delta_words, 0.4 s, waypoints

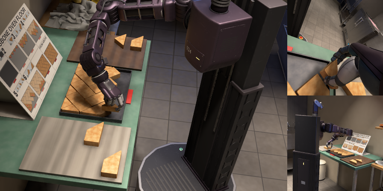R -35 1004 1096, 0 100 0, 85 0 -53, 39, tips 13 11 105, 21 62 105, 5 63 105, -9 35 47, -18 35 43. Base. Camera 1876, 5 65 76, 100 -8 0

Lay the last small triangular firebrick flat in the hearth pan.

R right 2 down 4 near 7 ccw 2 close 15t501513499i499495499m501493498r500500500l500500500 B500500500
